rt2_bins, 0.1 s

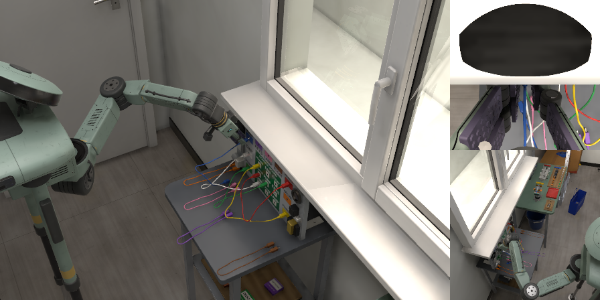R 811 -83 964, 54 -4 -84, -8 -100 -1, 11. Base. Camera -63 -1390 2361, 39 63 -68, 84 -54 -1

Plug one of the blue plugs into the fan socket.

0 128 129 130 127 122 128 255 128 128 128
